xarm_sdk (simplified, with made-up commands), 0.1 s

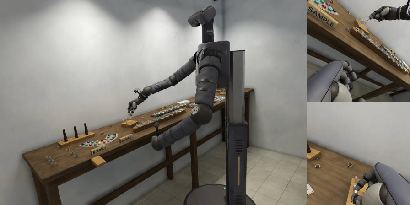R 635 -135 113, 28 35 -89, 82 -57 4, 0, tips 15 36 124, 16 56 125, 7 44 65, -10 41 57, -21 40 52. L 357 121 12, -53 -81 -24, -85 49 22, 28, tips 16 -17 107, 17 -77 108, 6 -44 74, -10 -40 66, -21 -39 60. Base. Camera 229 1330 521, 14 -97 -22, -99 -13 -9
right.set_servo_cartesian([634.6, -135.3, 113.3, 177.3, -26.5, 56.5])
right.set_gripper_position(0)
right.move_thumb(14.7, 35.8, 124.1)
right.move_index(16.1, 56.1, 125.4)
right.move_middle(6.7, 44.2, 64.6)
right.move_ring(-9.9, 40.6, 57.5)
right.move_little(-21.3, 40.4, 52.1)
left.set_servo_cartesian([356.6, 121.1, 12.2, 137.7, -71.1, -79.1])
left.set_gripper_position(251)
left.move_thumb(16.1, -16.8, 106.6)
left.move_index(16.6, -76.7, 108.1)
left.move_middle(6.3, -43.5, 74.0)
left.move_ring(-9.9, -40.4, 66.0)
left.move_little(-21.2, -38.9, 59.8)
base.move(0.0, 0.0, 0.0)

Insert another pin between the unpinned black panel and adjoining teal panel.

right.set_servo_cartesian([598.1, -133.7, 125.6, 166.2, -20.1, 66.1])
right.move_thumb(16.2, 48.5, 120.2)
right.move_index(18.3, 43.2, 120.4)
right.move_middle(6.6, 44.1, 63.8)
right.move_ring(-9.9, 40.6, 57.3)
right.move_little(-20.9, 40.2, 52.1)
left.set_servo_cartesian([356.3, 120.9, 12.3, 137.8, -71.1, -79.2])
left.set_gripper_position(250)
left.move_thumb(16.0, -16.5, 106.5)
left.move_index(16.6, -76.8, 108.1)
left.move_middle(6.3, -44.0, 74.3)
left.move_little(-20.9, -38.9, 60.0)
